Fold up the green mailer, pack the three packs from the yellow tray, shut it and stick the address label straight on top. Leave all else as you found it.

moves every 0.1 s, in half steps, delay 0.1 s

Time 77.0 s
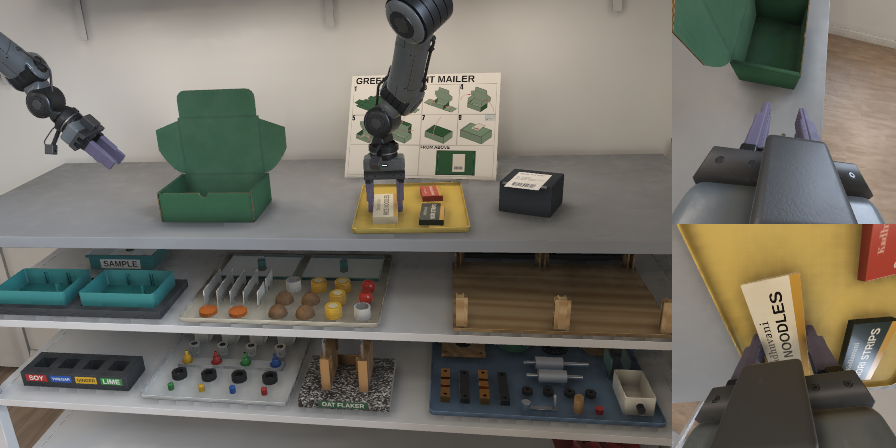C522 R522636603500600500600500490058e535520543 L359602624570571488482500402037e292495586

R500498500500500500496
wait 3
R500470500500484500505
R500438500500470500500
R500428500500464500500
R489434501500464500500
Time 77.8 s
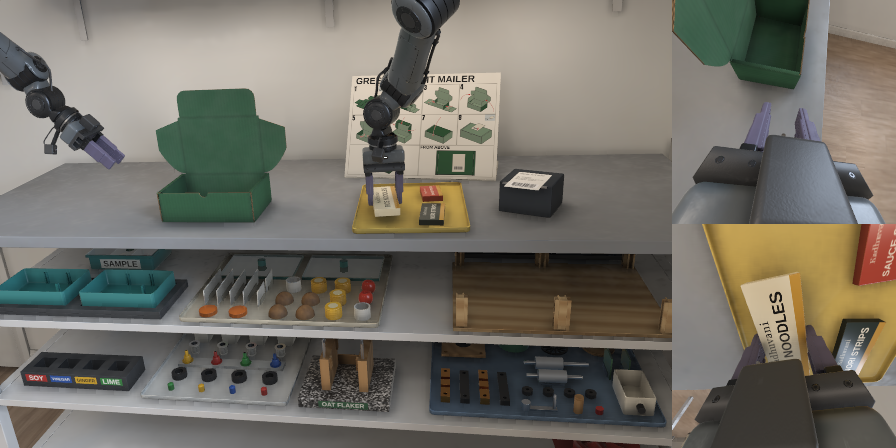C522 R522630603500600500600500502057e539516542 L359602624570571488482500402037e292495586

R472448503498464499500
R453462507498464499500
R433476511500462500500
R420486513499462502500
R413490513499464502500
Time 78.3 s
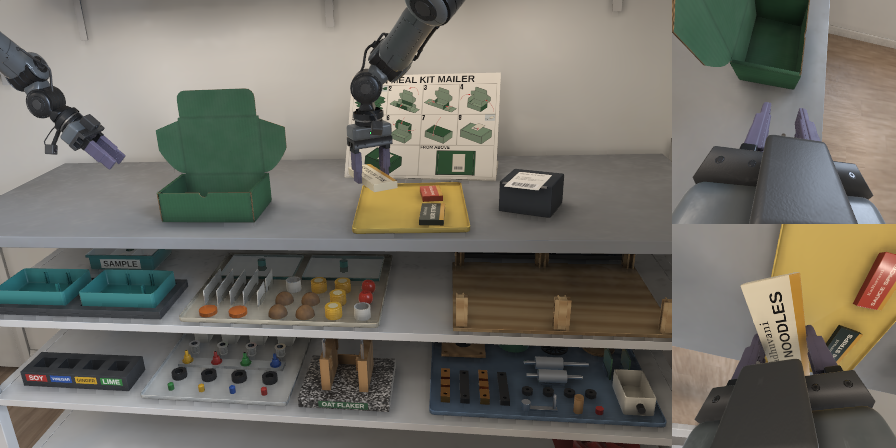C522 R512617604501600500593499536057e543513543 L359602624570571488482500402037e292495586

R413490513500464500500
R413490513500464500500
R413490513500464500500
R415490513500464500500
R413490513500464500500
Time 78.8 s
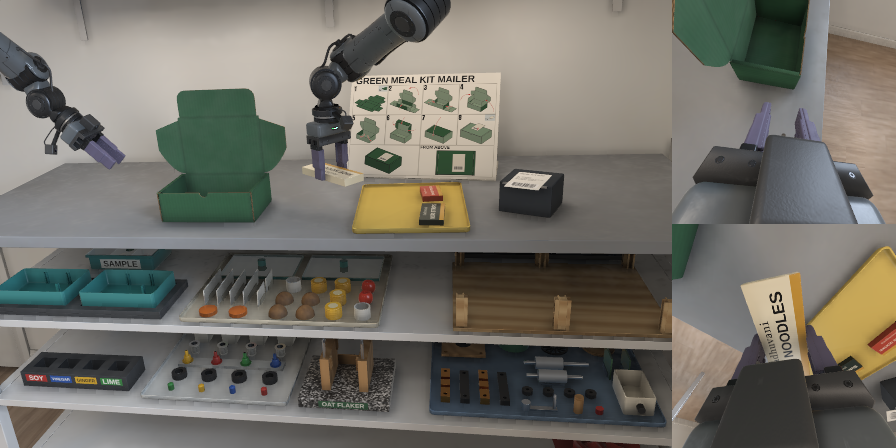C522 R488614608500600500575500566057e535520551 L359602624570571488482500402037e292495586

R413490513500464500500
R415492515500464500500
R416496518500464500500
R415498520500464500500
R415500520500464500500
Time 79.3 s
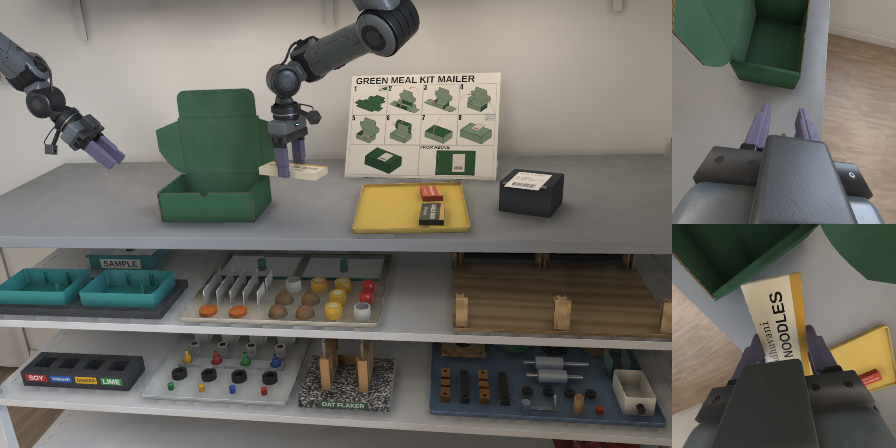C522 R465612612500600500548500588057e521527562 L359602624570571488482500402037e292495586

R414502522500464500500
R411504520500470500500
R408504521500478500500
R404506522500488500500
R401506523499496502500
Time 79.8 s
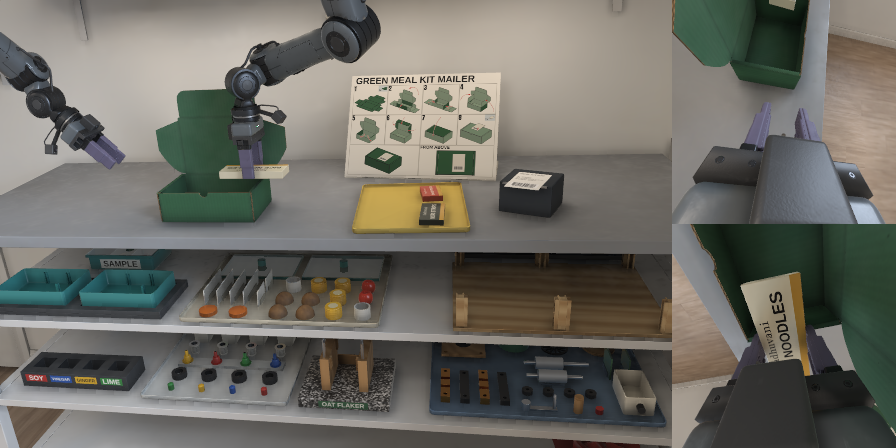C522 R440613618500600500520500598057e503530575 L359602624570571488482500402037e292495586

R398506520
R405506518
R440504513
hold
hold
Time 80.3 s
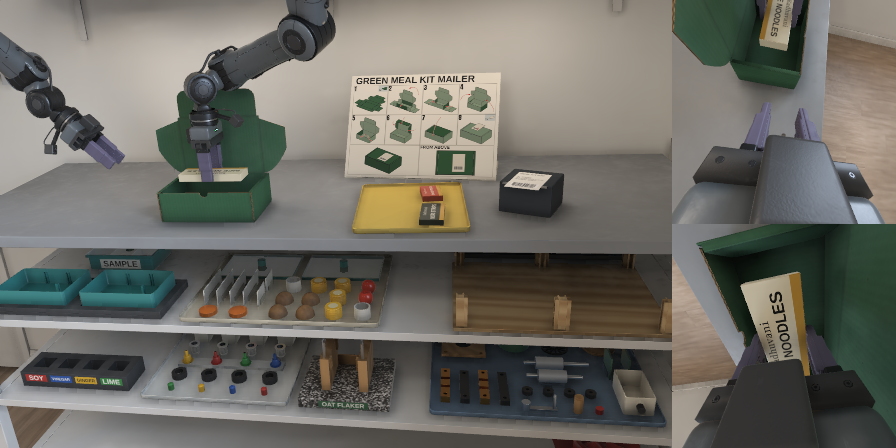C522 R416615623500600500518500598057e483529584 L359602624570571488482500402037e292495586

hold
R496536499
R495574496
R497580497
R496568499
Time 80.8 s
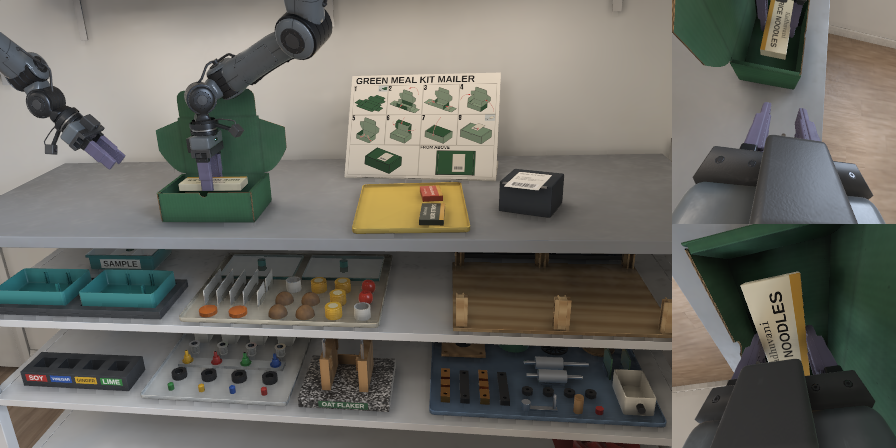C522 R416623623500600499518501598057e481528586 L359602624570571488482500402037e292495586

R499554502
R499542502503500499518
R500524500
hold
hold
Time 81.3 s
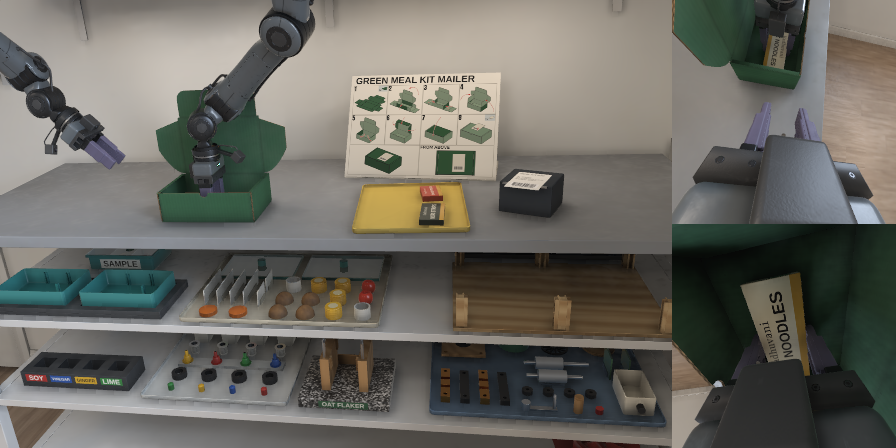C522 R415636623500600500518500598057e473527587 L359602624570571488482500402037e292495586

hold
hold
R500492500
R499454497497500501500e531502502
R501414498
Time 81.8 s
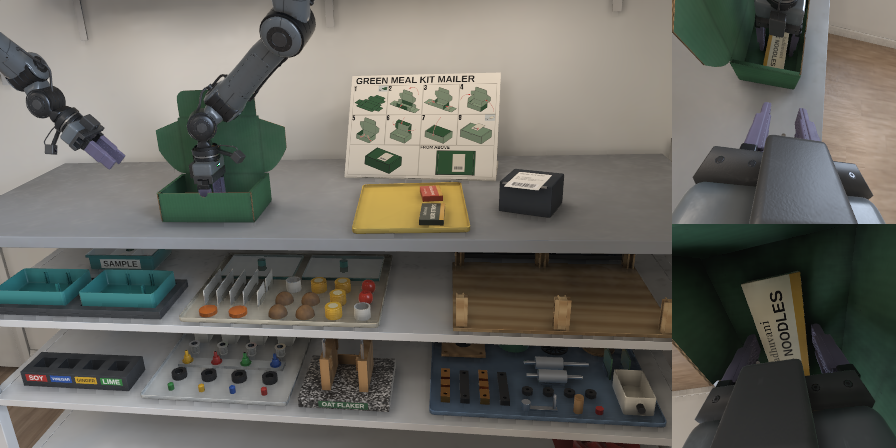C522 R415636623500600500518499598075e474527587 L359602624570571488482500402037e292495586

R517408499500500500500
R534422493
R561448487
R584470484
R599484481
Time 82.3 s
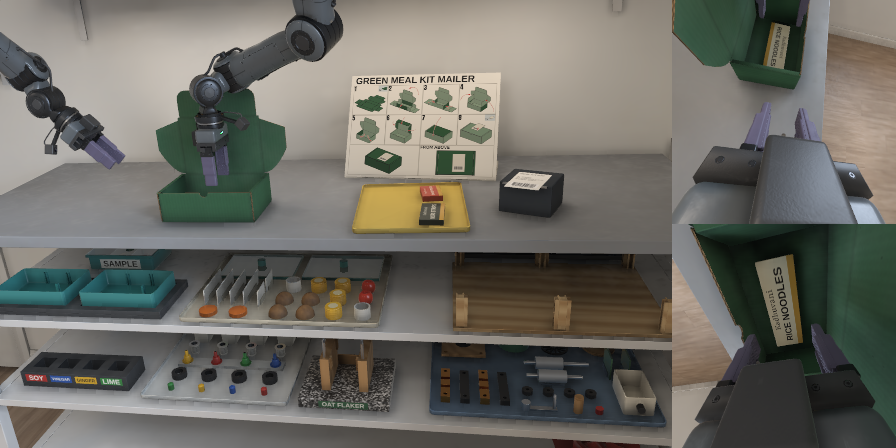C522 R422615621499600500518500598075e489530582 L359602624570571488482500402037e292495586

R603492478501502498511
R601496477500514500500
R596498478498528499500
R593498477498534499500
R588500477500538500500e566486455
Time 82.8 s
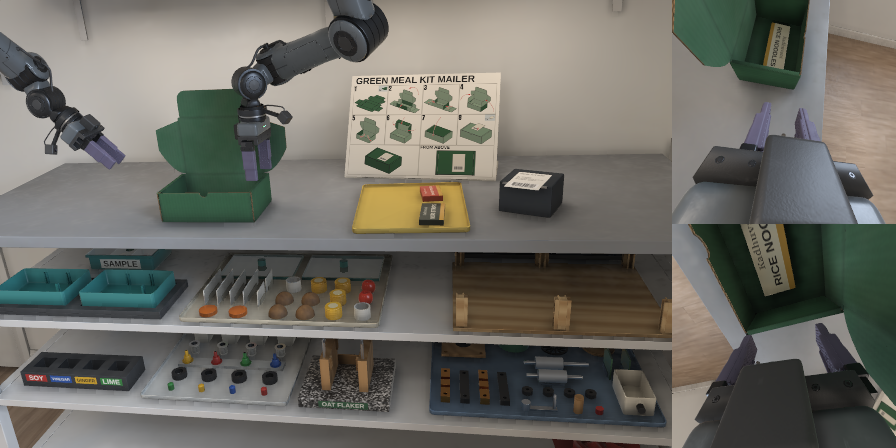C522 R449613615500600500528500596086e511530571 L359602624570571488482500402037e292495586

R588500477500538500500
R588500477500538500500
R586502477500538500500
R586504477500538500500
R586504477500538500500
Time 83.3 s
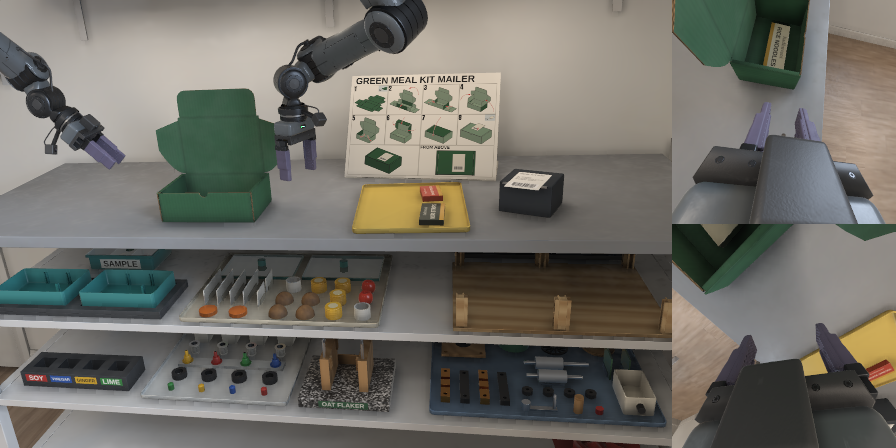C522 R473613608500600500561500580086e528525557 L359602624570571488482500402037e292495586

R586504477500536500500
R588504477500536500500
R588504477500538500500
R586504477500538500500
R586504477500538500500
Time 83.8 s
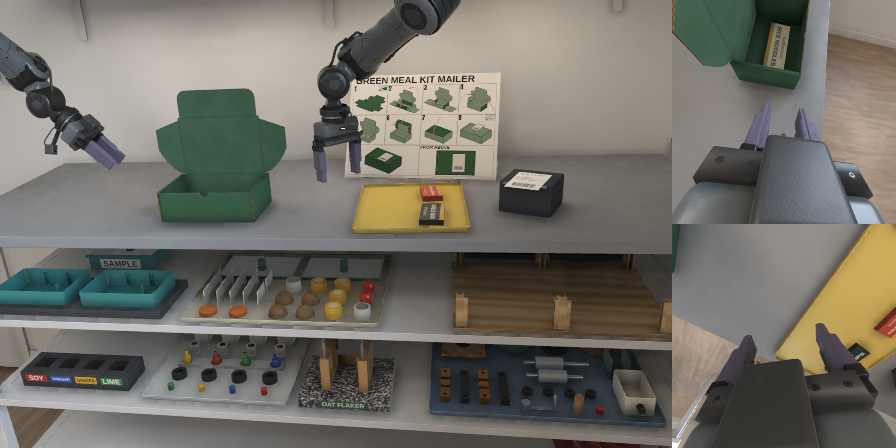C522 R497614602500600500585500553086e541516545 L359602624570571488482500402037e292495586

R586504477500538500500
R586504477500538500500
R586504477500538500500
R588504477501536498500
R588504477501536498500
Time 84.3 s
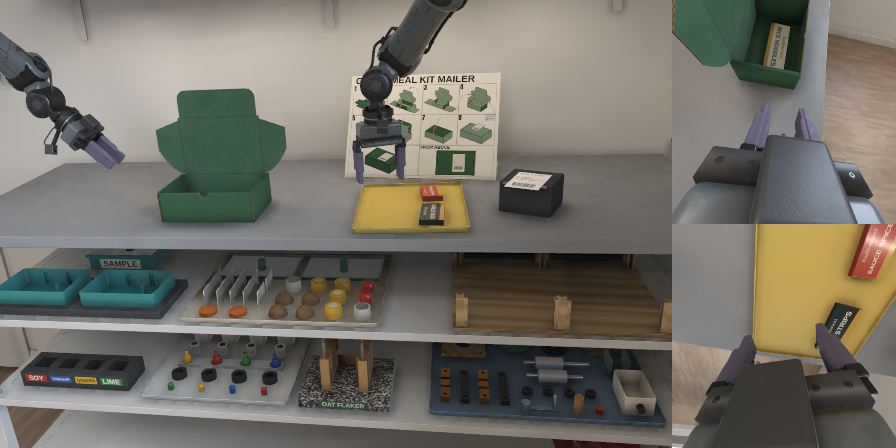C522 R521615595500600500598500519086e549506536 L359602624570571488482500402037e292495586

R587504475500538500500
R586502477500538500500
R581502479500534500500
R549502487500522500500
R515502494
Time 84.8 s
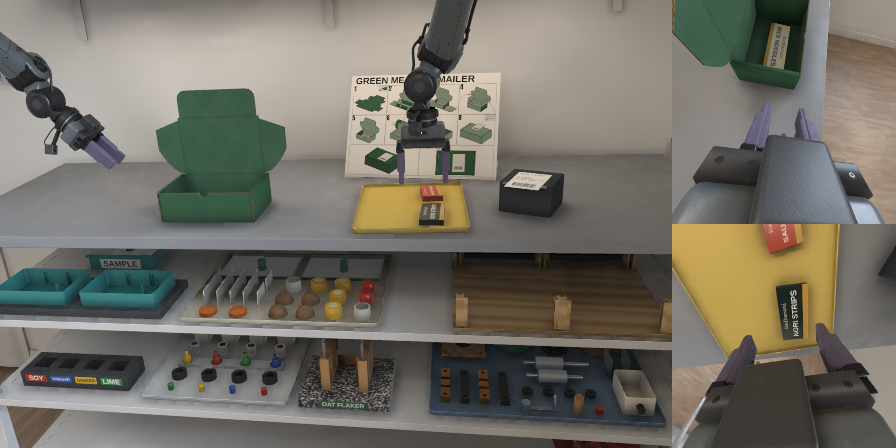C522 R545616589500600500599500484086e554498532 L359602624570571488482500402037e292495586

hold
R500500500
R502504501500500500495
R501534503500498500500
R501562503
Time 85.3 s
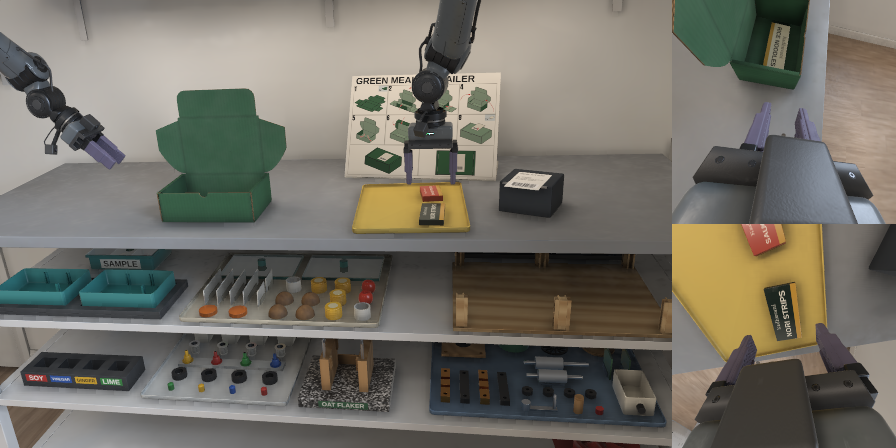C522 R547616588500600500598500481086e554497531 L359602624570571488482500402037e292495586

R499570502500498500500
R504564501
R504554501
R500544500
R500524500
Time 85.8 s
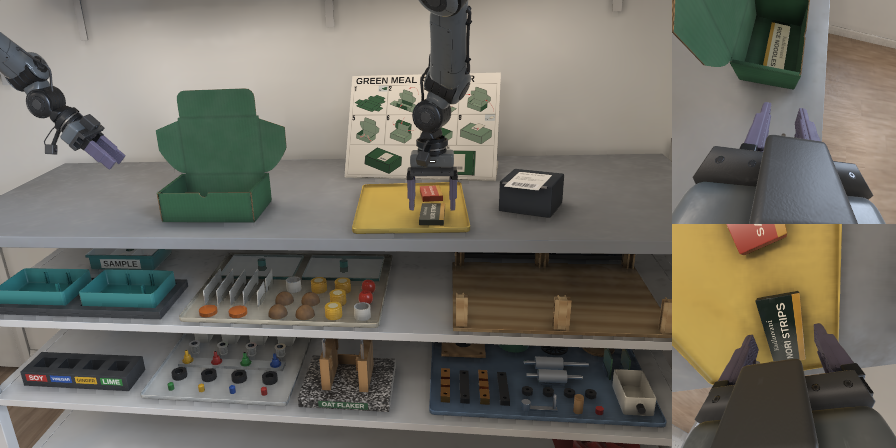C522 R548633589500600500598500482081e546509536 L359602624570571488482500402037e292495586

hold
R502500501
R500500500500500500496
hold
hold
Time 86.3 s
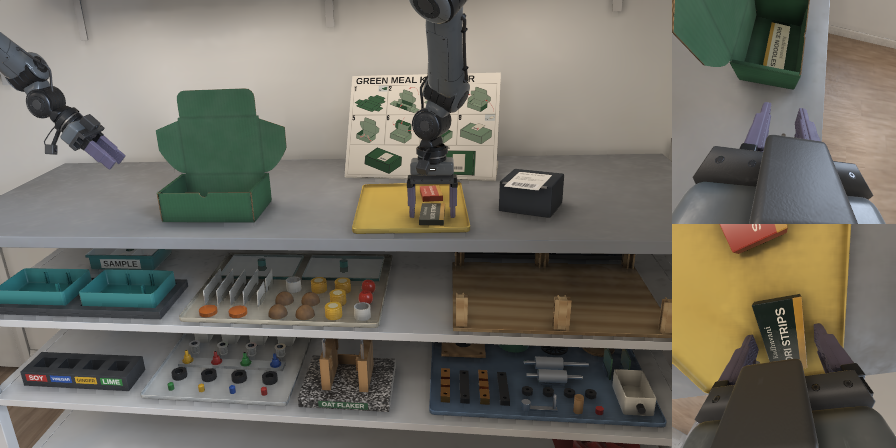C522 R548636589500600500598500482081e545511537 L359602624570571488482500402037e292495586

hold
hold
R500500500500500500496
hold
R500500500500500500496
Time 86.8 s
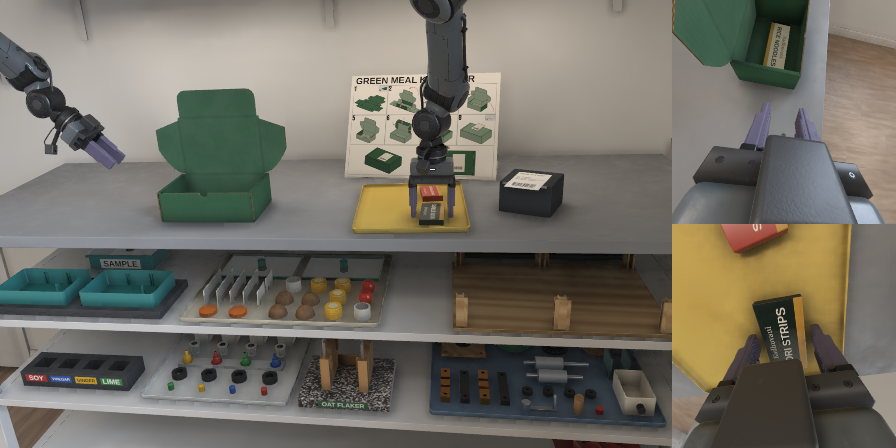C522 R548636589500600500598500482073e545511537 L359602624570571488482500402037e292495586

hold
R500500500500500500496
hold
R499500502500500500496
hold
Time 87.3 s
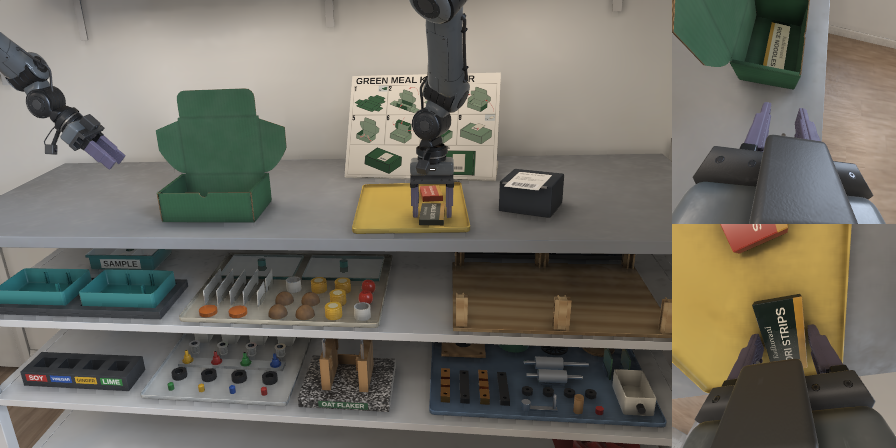C522 R548636589500600500598500482065e545511537 L359602624570571488482500402037e292495586

R500500500500500500496
hold
R500500500500500500496
hold
R500500500500500500496
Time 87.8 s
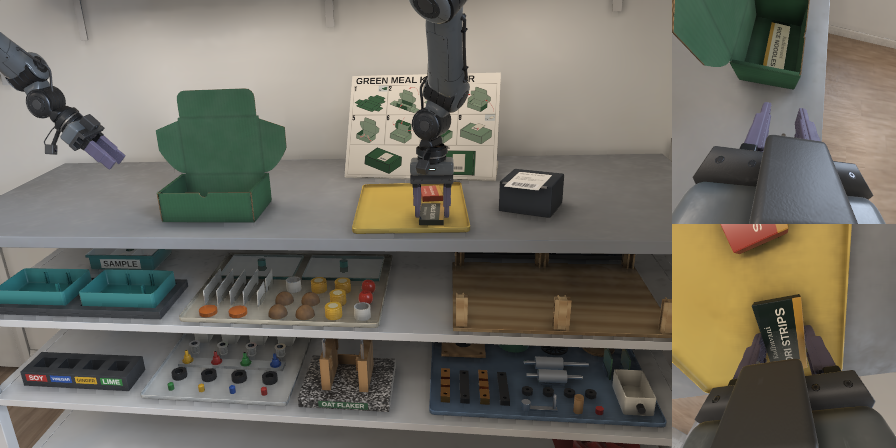C522 R548636589500600500598500482055e545511537 L359602624570571488482500402037e292495586

hold
R500500500500500500496
R500500500500500500505
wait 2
R500464500500484500500
R500428500500470500500
R495420502500464500500
R477434507500464500500e537450498
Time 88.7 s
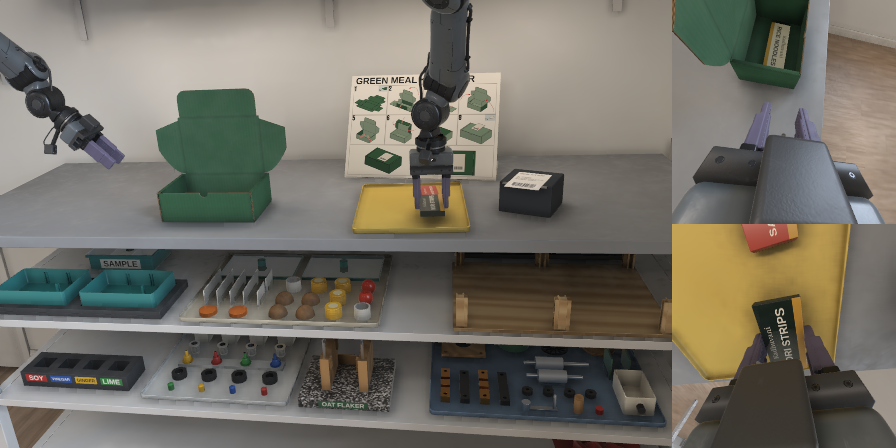C522 R547631589500600500600500490053e549505535 L359602624570571488482500402037e292495586

R449452512500464500500
R428470518499464502500
R410484522499466502500
R402490526500466500500
R400492527500464500500
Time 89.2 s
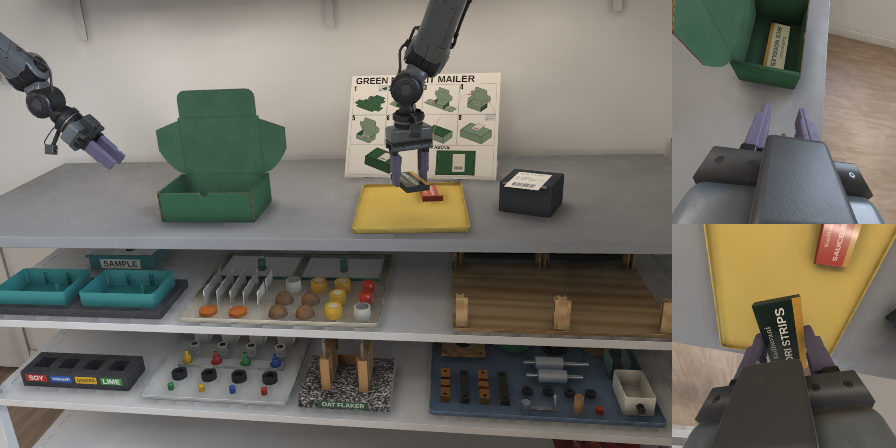C522 R532617593500600500596500527053e553500536 L359602624570571488482500402037e292495586

R401492525500464500500
R401492525500464500500
R401494525498464499500
R400494527498466499500
R400492527500466500500
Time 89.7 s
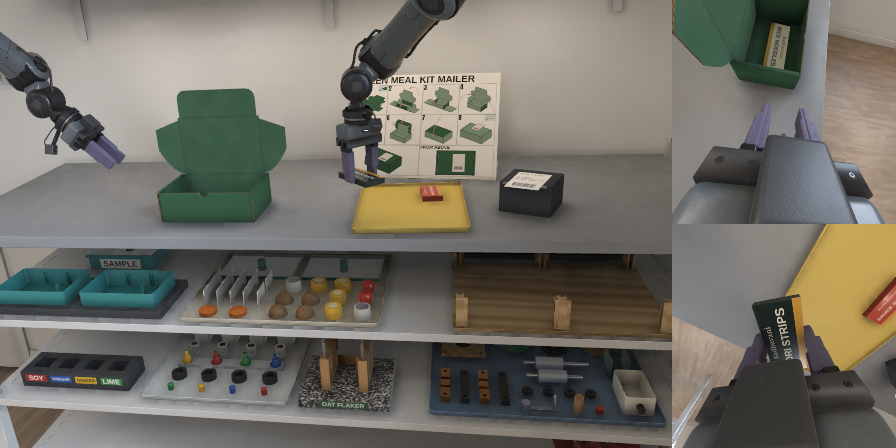C522 R505615600500600500581500558053e545512543 L359602624570571488482500402037e292495586

R402492526500466500500
R402492526500464500500
R400492527500464500500
R401494525500466500500
R401496525500466500500
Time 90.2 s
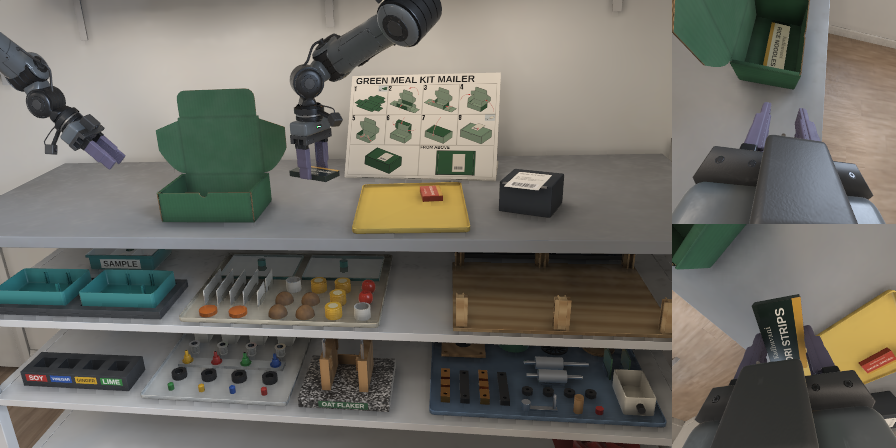C522 R478612608500600500558500582053e531523555 L359602624570571488482500402037e292495586

R401498525500464500500
R401500525500464500500
R401502525500466500500
R401504523499472502500
R401504523500480500500
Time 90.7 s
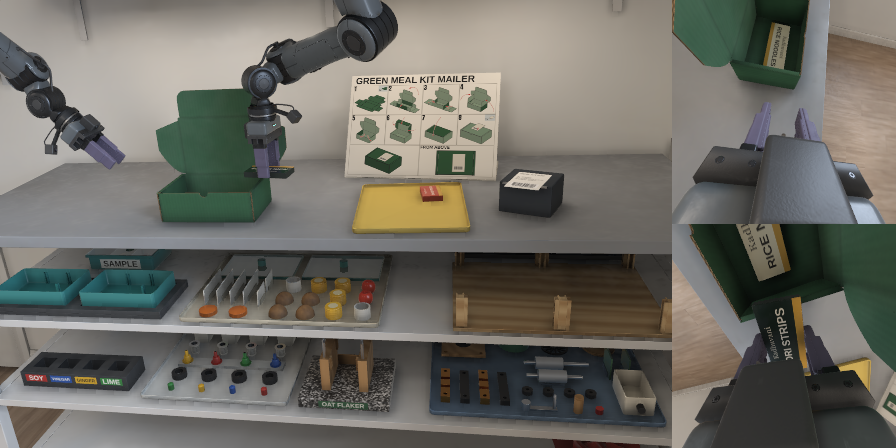C522 R453612614500600500530500595053e511530570 L359602624570571488482500402037e292495586

R399506523500488500500
R397508522
R400508521
R409506520
R443504512
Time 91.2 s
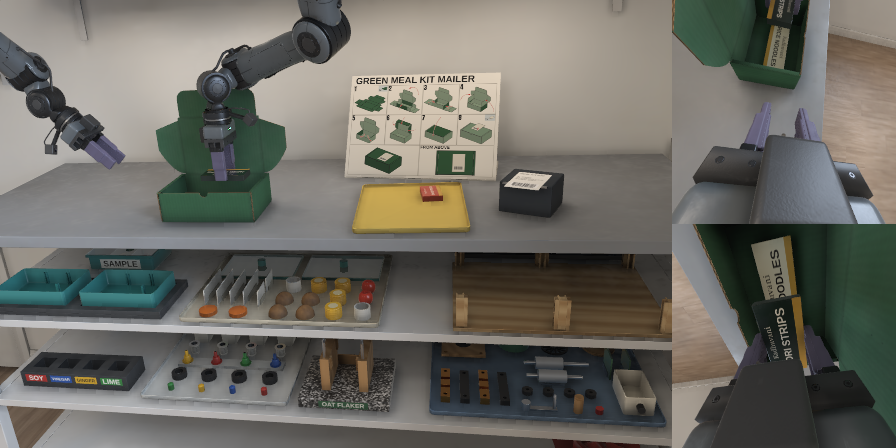C522 R423614621500600500517500598053e488530582 L359602624570571488482500402037e292495586

hold
hold
hold
R498530499
R498560499
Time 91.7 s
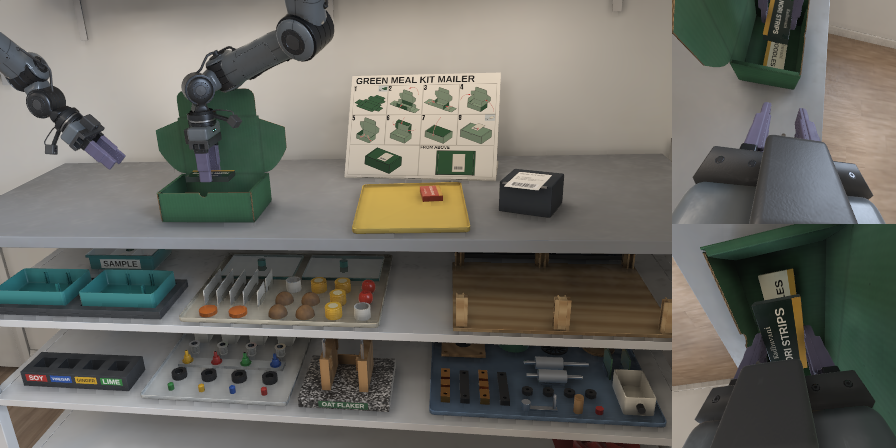C522 R415615623500600500518500598053e483529584 L359602624570571488482500402037e292495586

R500564500
R499552502
R502542501
R502532501500500500518
R502518501
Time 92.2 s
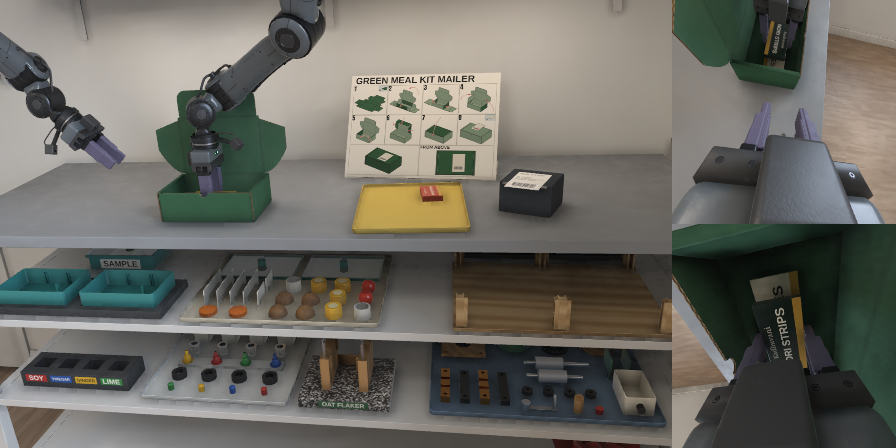C522 R415630623500600500518500598053e478528587 L359602624570571488482500402037e292495586

hold
hold
hold
hold
R498492499
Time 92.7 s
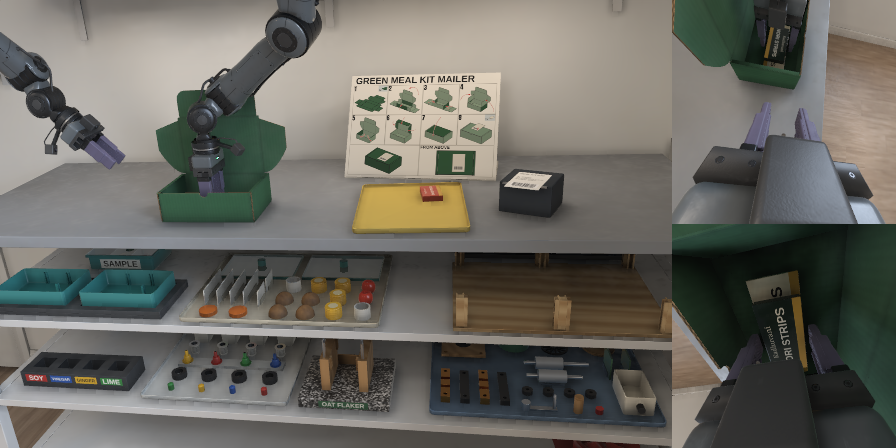C522 R415632623500600500518500598067e477527587 L359602624570571488482500402037e292495586

R501458498
R508422496e541506493
R529422495
R549440492
R575464485
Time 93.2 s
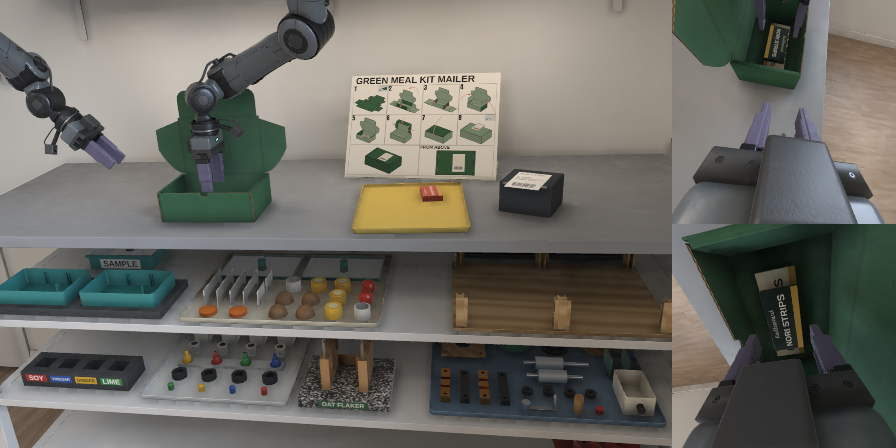C522 R418619622500600500518500598071e485529585 L359602624570571488482500402037e292495586

R593482481500500500516
R603492478500502500500
R603496476498506499500
R601496477498520499500
R599498477500532500500
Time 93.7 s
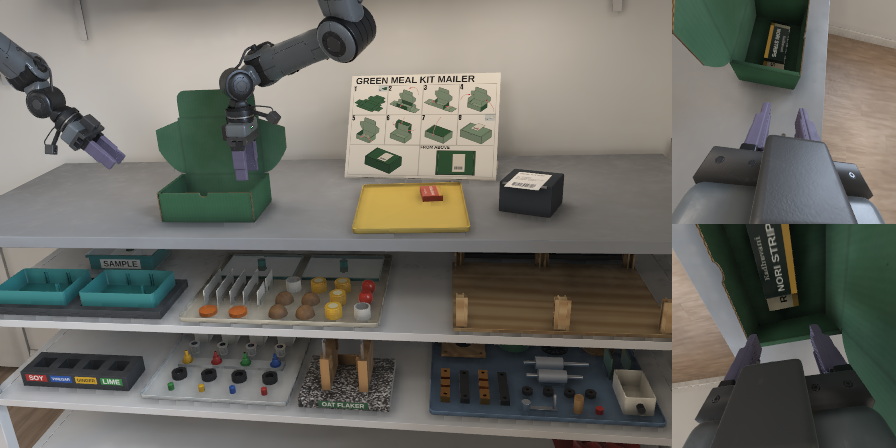C522 R442613617500600500520500598077e506530575 L359602624570571488482500402037e292495586

R599500477500536500500
R598500480500536500500
R598500491500536500500
R597502499500536500500
R597504508500536500500
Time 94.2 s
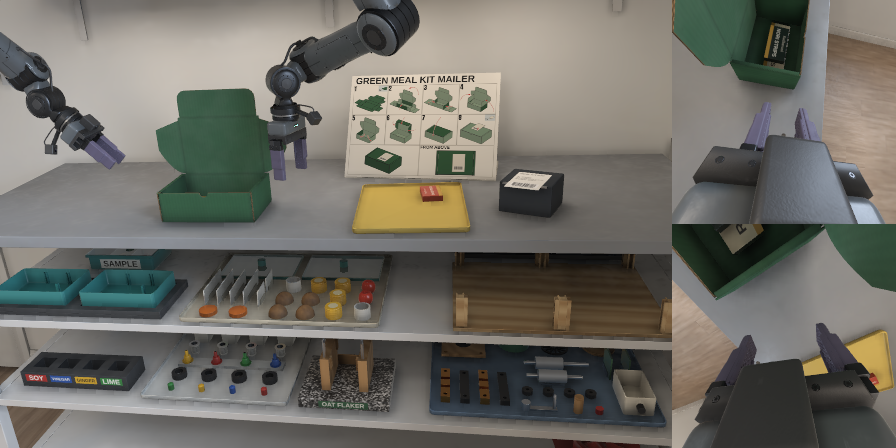C522 R469613611500600500550500586087e525526561 L359602624570571488482500402037e292495586

R597504512498536499500
R600504517500536500500
R600504517500538500500
R599504515500538500500
R596504516500536500500
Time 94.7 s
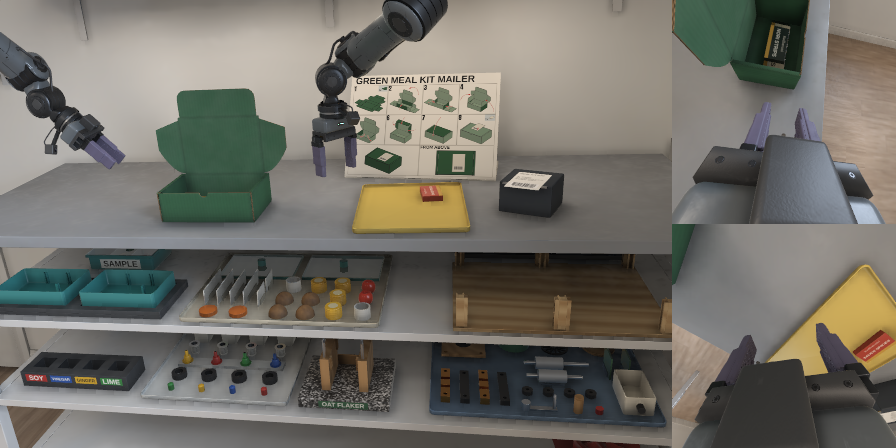C522 R496614615500600500577500564087e536519554 L359602624570571488482500402037e292495586

R598504517501536498500
R600504517501536498500
R598504517500536500500
R598504517500536500500
R598504517500536500500
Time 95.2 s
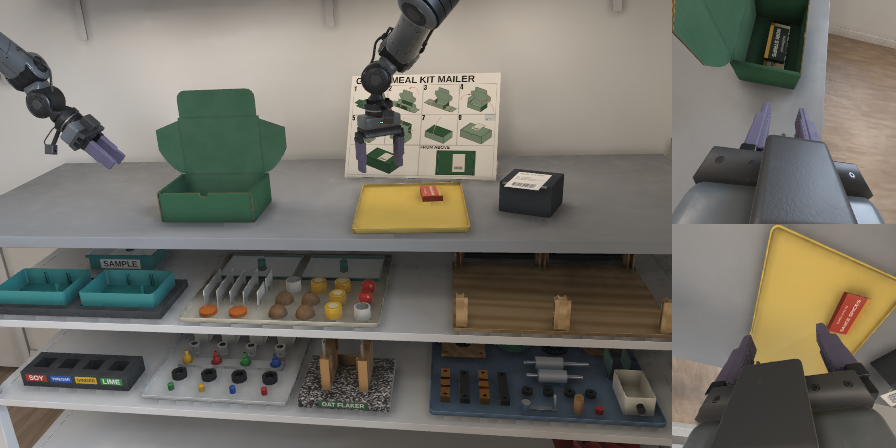C522 R523615619500600500594500533087e542514553 L359602624570571488482500402037e292495586

R598504517500536500500
R599504515501536498500
R592502515501534498500
R556502509500520500500
R518500504500506500500
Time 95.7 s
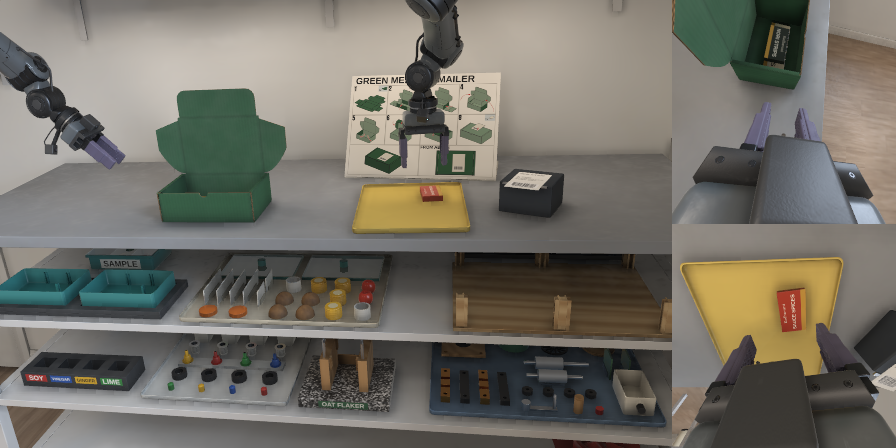C522 R550616623500600500600500499087e544512557 L359602624570571488482500402037e292495586

hold
hold
R501532503500500500496
R500566506500502500500
R494574506
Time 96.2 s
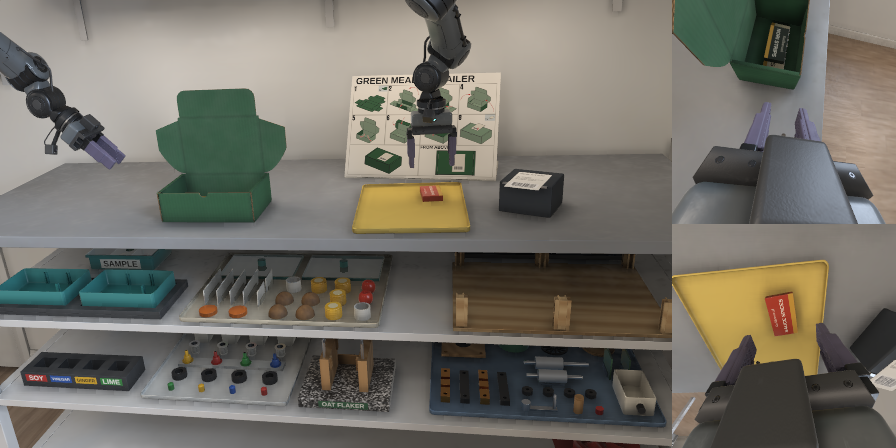C522 R553617624500600500600500497087e543512559 L359602624570571488482500402037e292495586

R496564505
R501554503501500498497
R500544500
R500524500
hold
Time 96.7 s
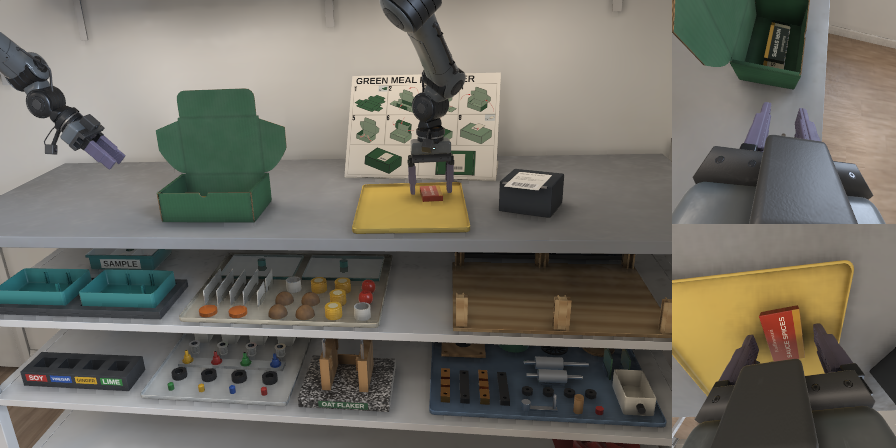C522 R552635625500600500600500496080e534517570 L359602624570571488482500402037e292495586

R502500501
R500500500500500500496
hold
R500500500500500500496
hold
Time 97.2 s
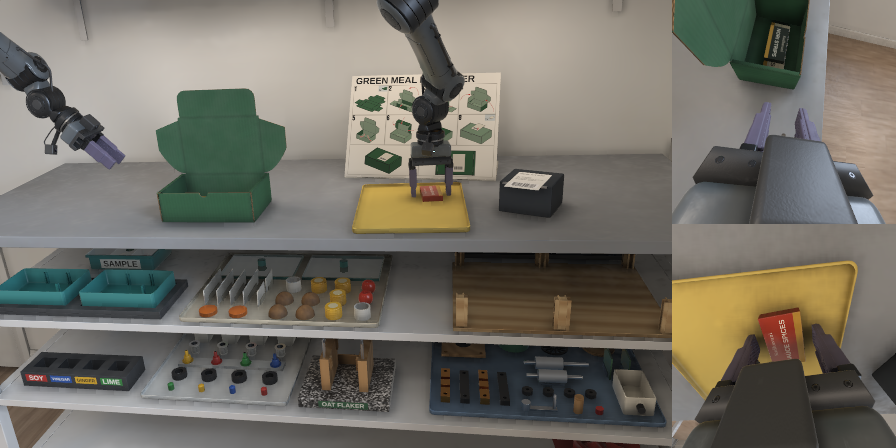C522 R552636625500600500600500496076e534518571 L359602624570571488482500402037e292495586

R500500500500500500496
R500500500
R500500500500500500496
hold
R500500500500500500496
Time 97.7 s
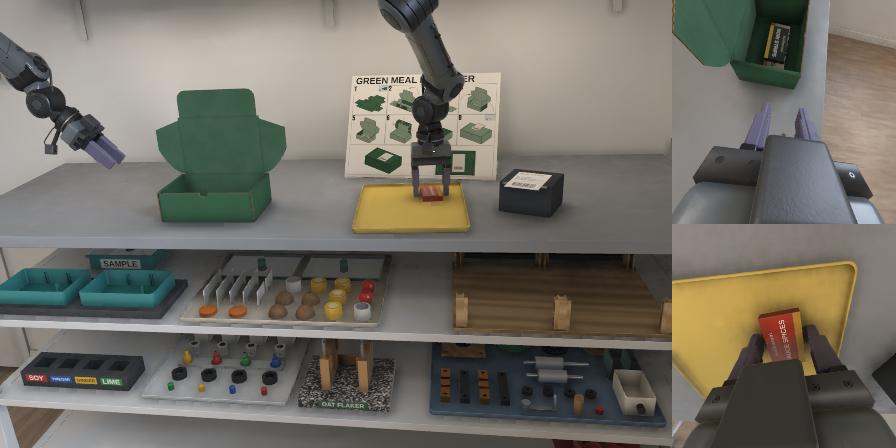C522 R552636625500600500600500496064e534518571 L359602624570571488482500402037e292495586

hold
R500500500500500500496
hold
R500500500500500500496
hold
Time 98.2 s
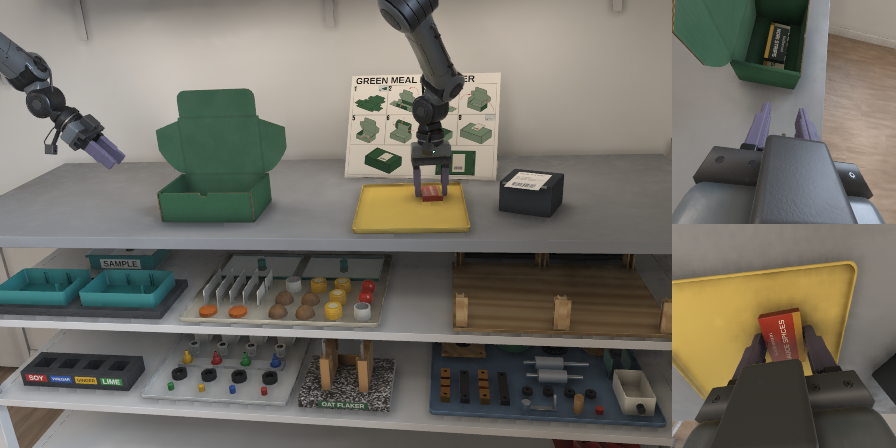C522 R552636625500600500600500496056e534518571 L359602624570571488482500402037e292495586

R500500500500500500496
hold
R500500500500500500496
hold
R500500500500500500496
hold
R500500500500500500505
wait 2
R500464500500488500500
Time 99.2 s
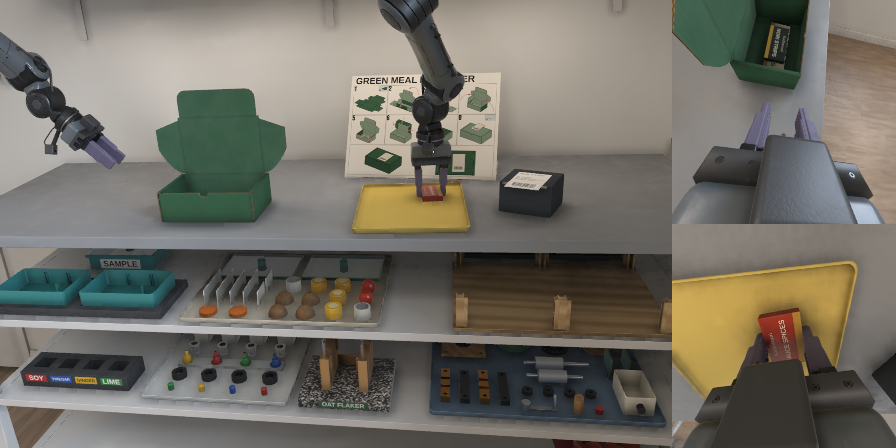C522 R552636625500600500600500496049e534518571 L359602624570571488482500402037e292495586

R498428499500474500500
R492420497500468500500
R474432495499466502500e541470466
R446452490499466502500
R424470487500468500500
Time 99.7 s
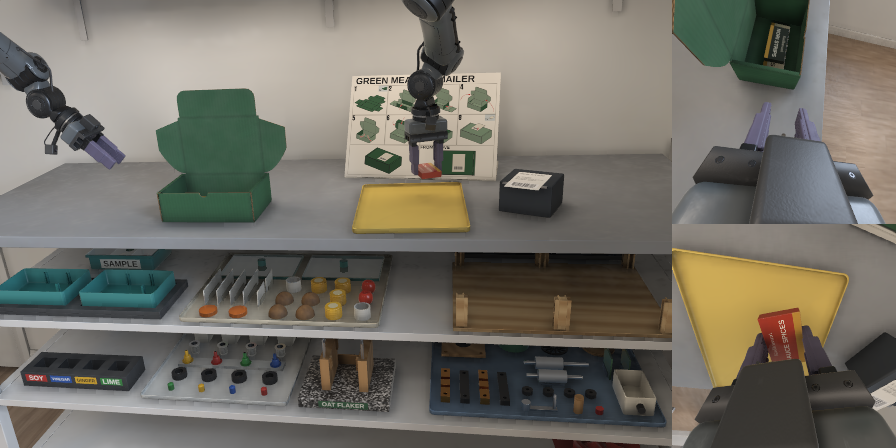C522 R548620624500600500598500521049e543512561 L359602624570571488482500402037e292495586

R405484482500468500500
R398490482500466500500
R396492482497466501500
R396492483499468502500
R396492483500468500500
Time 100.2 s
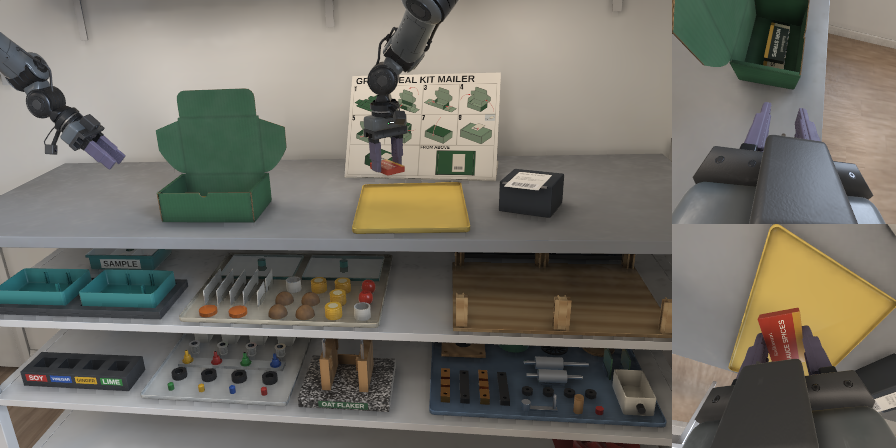C522 R522615620500600500586500550049e544513555 L359602624570571488482500402037e292495586

R399494480500468500500
R396494482500468500500
R396492482500468500500
R396492482500468500500
R398492482499468502500
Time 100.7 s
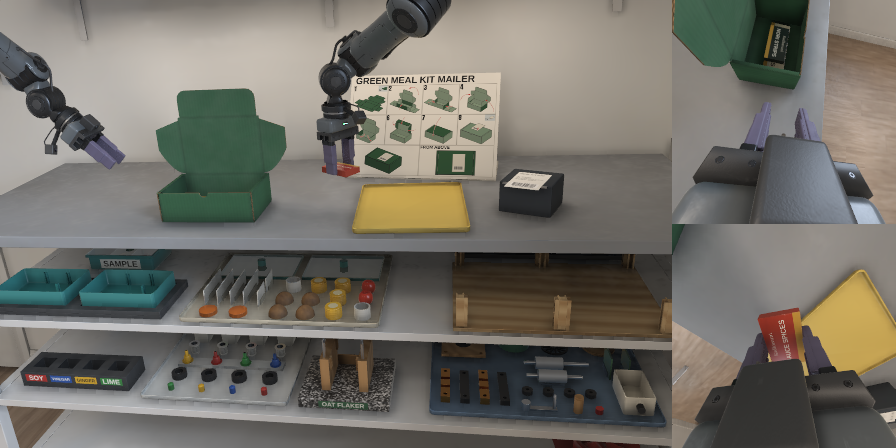C522 R493613615500600500567499574049e537518556 L359602624570571488482500402037e292495586

R398492484499468502500
R398494489500468500500
R398496497500468500500
R397498505500468500500
R397500516500468500500
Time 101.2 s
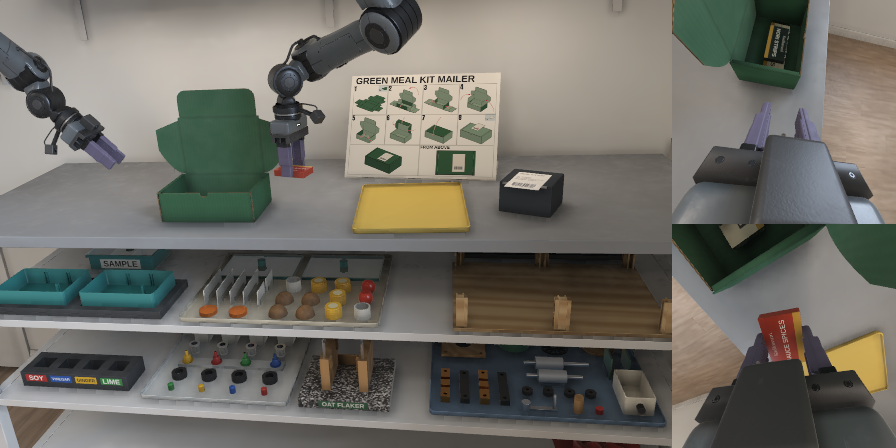C522 R465612612500600500541500591049e524526562 L359602624570571488482500402037e292495586

R397502522500470500500
R399504525500474500500
R399504523500480500500
R399506523500488500500
R397508522
